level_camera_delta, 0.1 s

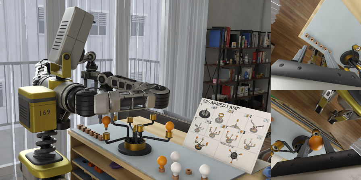R -128 413 1367, 2 100 2, -100 2 5, 43. L -264 345 1781, 0 100 0, 90 0 -44, 60. Base. Camera 613, 1 18 98, 100 -3 0

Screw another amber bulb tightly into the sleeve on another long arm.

R500512499500500500498 L500500500 B500500500
